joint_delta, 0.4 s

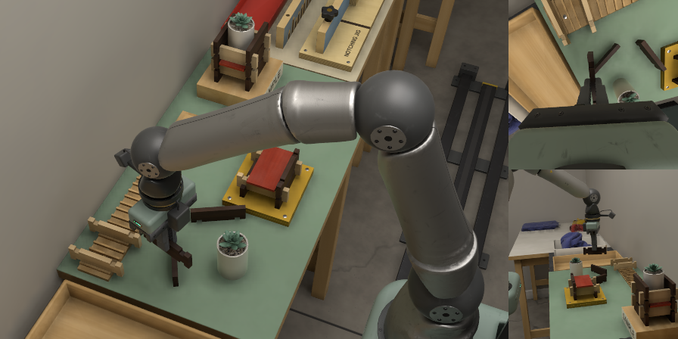R joints -13 16 -5 108 1 56 24, 496 69 117, 0 0 -100, -28 -96 0, 8. Torso joints 457. Camera 113 688 1135, 23 -61 -76, -93 -37 2

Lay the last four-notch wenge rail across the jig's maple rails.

R549450429510513546630492
